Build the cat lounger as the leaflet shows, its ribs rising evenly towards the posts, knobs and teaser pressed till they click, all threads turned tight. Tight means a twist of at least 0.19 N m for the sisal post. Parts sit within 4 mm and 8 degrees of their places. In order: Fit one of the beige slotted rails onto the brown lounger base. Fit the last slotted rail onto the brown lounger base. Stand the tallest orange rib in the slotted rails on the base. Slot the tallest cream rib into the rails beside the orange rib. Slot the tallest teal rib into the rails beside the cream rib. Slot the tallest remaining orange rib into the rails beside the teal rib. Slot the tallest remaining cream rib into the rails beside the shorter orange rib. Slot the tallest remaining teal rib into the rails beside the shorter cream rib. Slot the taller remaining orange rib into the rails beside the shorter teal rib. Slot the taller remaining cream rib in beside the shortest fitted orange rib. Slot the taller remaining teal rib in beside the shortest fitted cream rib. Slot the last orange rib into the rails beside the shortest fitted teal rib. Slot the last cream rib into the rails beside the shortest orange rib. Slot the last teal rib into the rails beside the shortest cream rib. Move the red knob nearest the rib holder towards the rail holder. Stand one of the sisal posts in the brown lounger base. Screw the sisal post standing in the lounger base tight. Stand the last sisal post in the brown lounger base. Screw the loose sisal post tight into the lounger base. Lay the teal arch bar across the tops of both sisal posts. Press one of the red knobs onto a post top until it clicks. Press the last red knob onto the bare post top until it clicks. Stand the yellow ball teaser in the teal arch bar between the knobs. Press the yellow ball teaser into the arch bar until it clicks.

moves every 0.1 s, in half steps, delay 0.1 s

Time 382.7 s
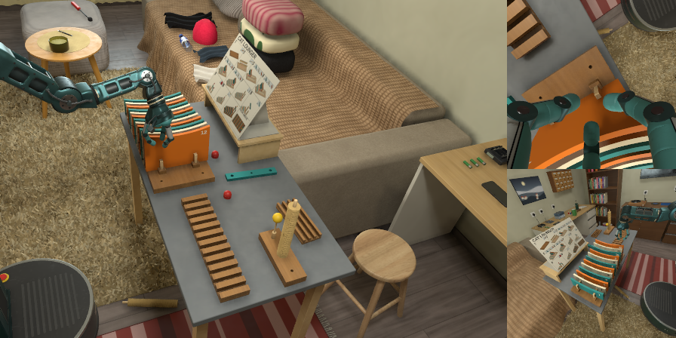C541 R444756566499600501429499570030t500477653i521512652m480512652e379696539

R503500499499576502500
R501502498500544500500
R501500498500516500500
hold
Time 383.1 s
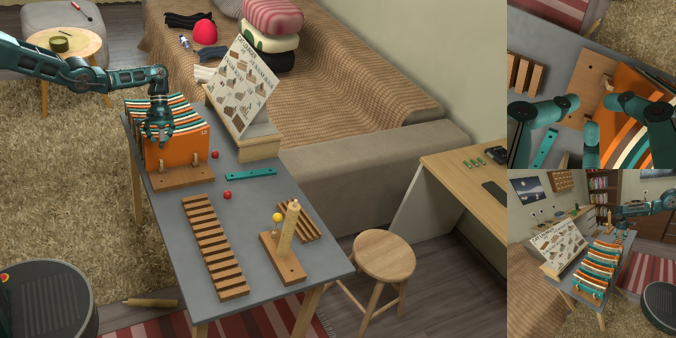C541 R444755566500600501475499597030t500477653i521512652m480512652e388683545

hold
R503504499t500497500i502501500m497502500
R503504499500498500500t500491500i507504500m492504500
Ri507504500
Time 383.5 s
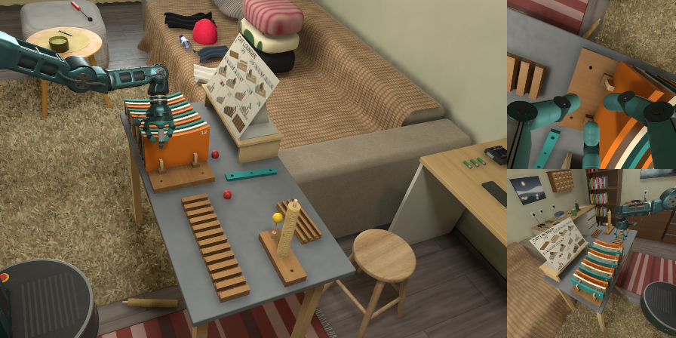C541 R444755566499600501476499597031t500476653i521512652m479512652e389683545

R501504498500494500500
R503502499500472500500
R503502499500446500500
R501504498502418501500
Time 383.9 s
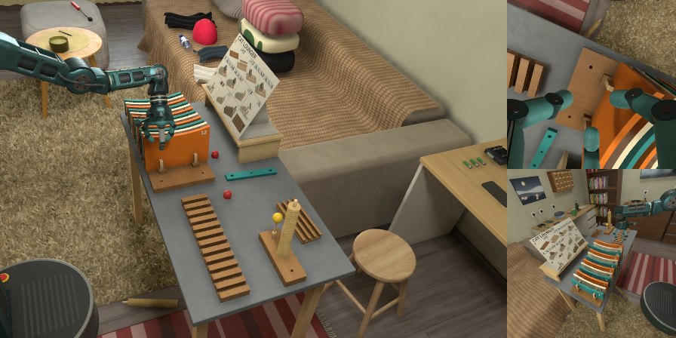C541 R444755566499600500468499595047t500468653i527516652m473516652e387685544

R501504498503400499500
R499504497501392498500
R500502496501392498500t500503500i498499500m502499500
R502502497501392498500t500505500i496498500m504498500
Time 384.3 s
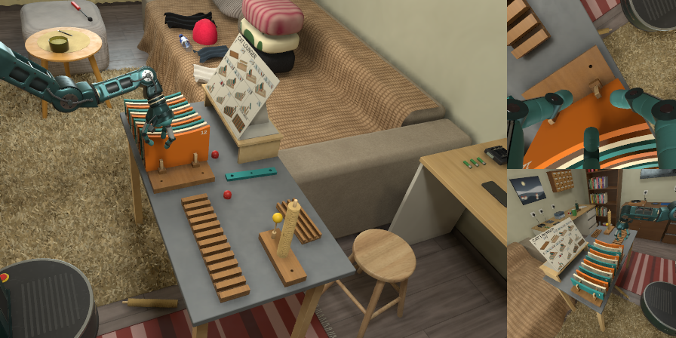C541 R444755566499600501417499555047t500468653i528516652m472516652e377699537

R502504497501394498500t500505500i496498500
R502504497501406498500t500505500i496498500m504498500
R504502498501428498500t500504500i496498500m504498500
R504502498500482500500t500501500i499499500m501499500
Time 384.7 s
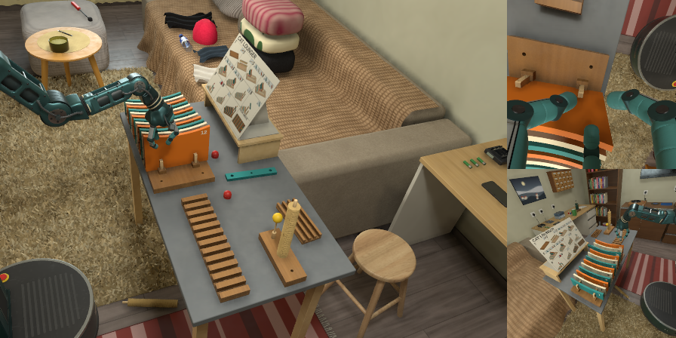C541 R444755566499600500401499485038t500474653i524514652m476514652e372706529

R501504498502540501500t500506498i493496497m507496497
R500504500501582503500t500501500i498499500m501499500
R500502500499600502500t500504499i495497499m504498499
R503502499497608501500t500508497i490494496m509495496
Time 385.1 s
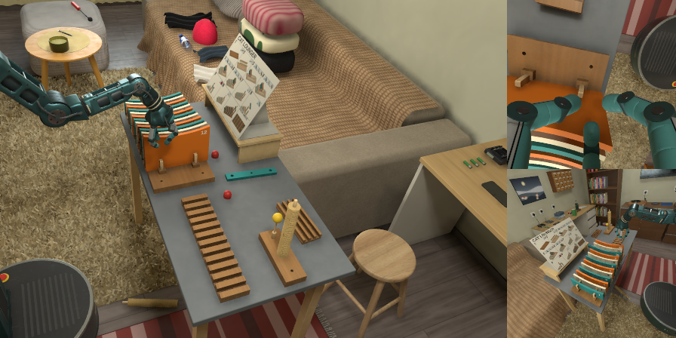C541 R444756566499600501400499501027t500478652i519511651m481511651e372705530

R503502499498610499500t500499501i501501501m499501501
R503502499498610499500
R503502499497608501500t500494502
R504500498497594501500
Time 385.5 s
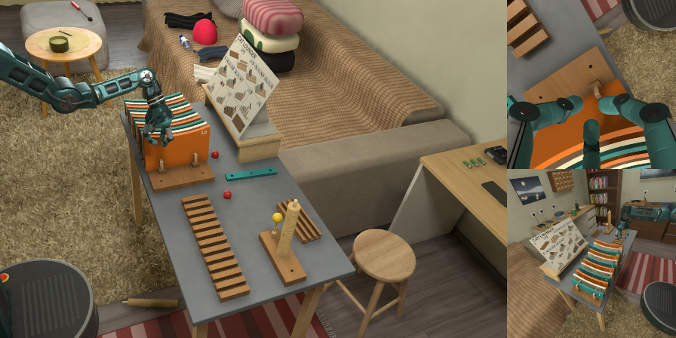C541 R444756566499600501429499570024t500479652i517510652m482510651e379697538

R504500498499576502500
R501502498500544500500
hold
hold
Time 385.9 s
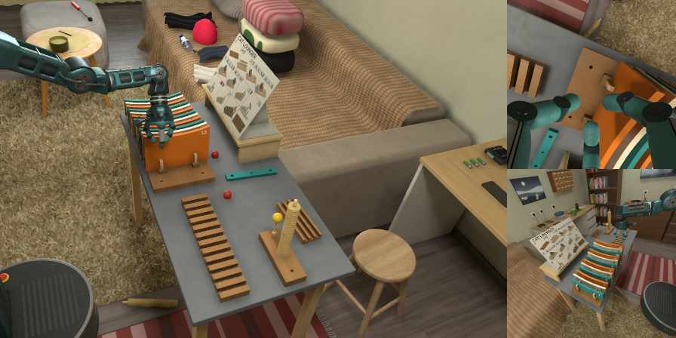C541 R444755566500600501475499597029t500477652i520511652m480512652e388683545

hold
R503502499t500497500i503502500m497501500
Rt500492500i508505500m493504500
Rt500492500m493504500
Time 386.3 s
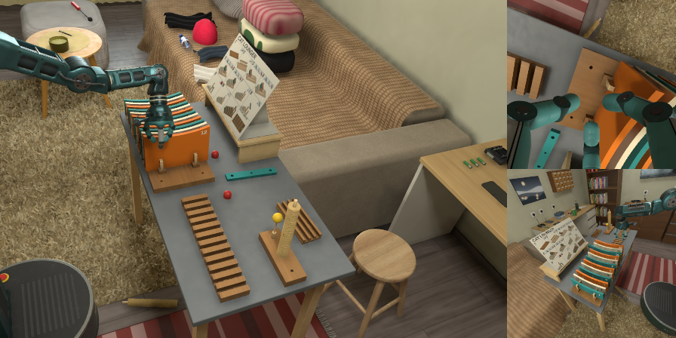C541 R444755566500600500476500597031t500476652i520512653m479512652e388683545

R503502499500494500500
R503502499500472500500
R501504498502446501500
R499506497502418501500
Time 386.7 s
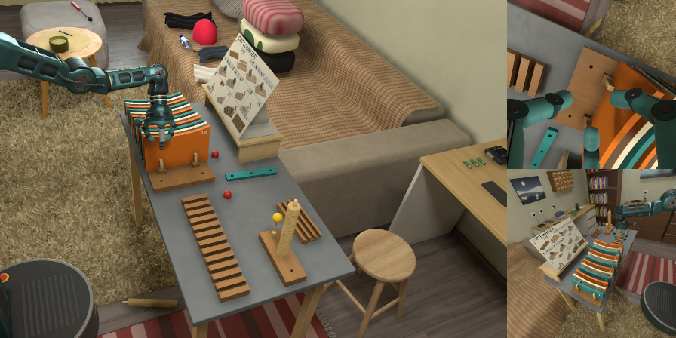C541 R445755566500600500468500595047t500468652i527516653m473516652e387685544

R501504498500400500500
R501502498501392498500
R502502497501392498500t500503500i497499500m502499500
R500504496501392498500t500505500i496497500m504498500
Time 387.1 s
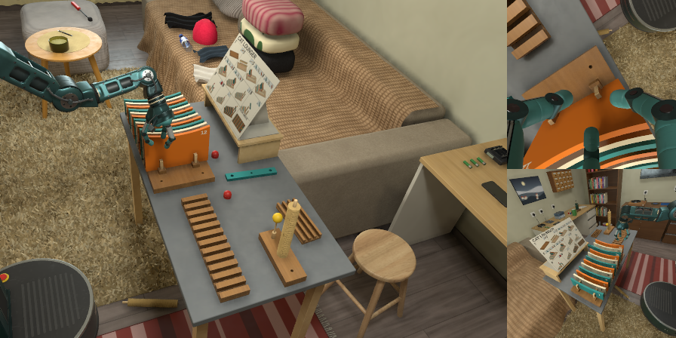C541 R444755567499600500417499555047t500468652i528516653m472516652e377699537

R502504497501392498500t500505500
R502502497503406499500t500505500i496497500m504498500
R504502498503428499500t500504500i496498500m504498500
R502504497500484500500t500502499i497498499m503498499
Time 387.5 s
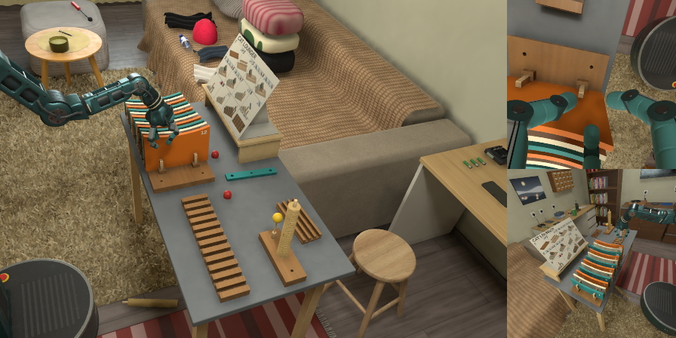C541 R444755566499600500401499485037t500474652i523514653m476514652e372706529

R501504498500540500500t500509497i488493495m511493495
R500504500499580502500t500501499i498499499m502499499
R502502501499600502500t500506498i493496497m507496497
R503502499500608500500t500496502i505503503m496502503
